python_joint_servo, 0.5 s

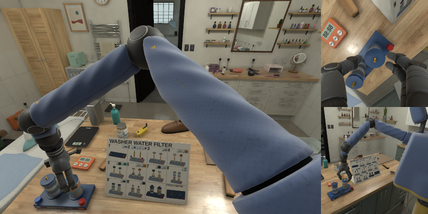R joints 109 -10 -119 92 -57 17 -5, 650 279 146, 0 1 -100, -95 -30 -1, 65, tips 0 -45 176, 15 43 178, -15 43 178. Torso joints 801. Base. Camera 145 -23 780, 83 -22 -51, -25 -97 0
arm.servo_j([1.910, -0.178, -2.071, 1.613, -0.988, 0.300, -0.081])
arm.gripper.move(0.065)
arm.move_thumb(0.000, -0.045, 0.176)
arm.move_index(0.015, 0.043, 0.178)
arm.move_middle(-0.015, 0.043, 0.178)
torso.move(0.801)
base.move(0.000, 0.000, 0.000)

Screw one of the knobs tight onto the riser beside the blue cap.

arm.servo_j([2.005, -0.131, -2.037, 1.651, -1.007, 0.380, -0.114])
arm.gripper.move(0.041)
arm.move_thumb(0.000, -0.033, 0.177)
arm.move_index(0.015, 0.032, 0.179)
arm.move_middle(-0.015, 0.031, 0.178)
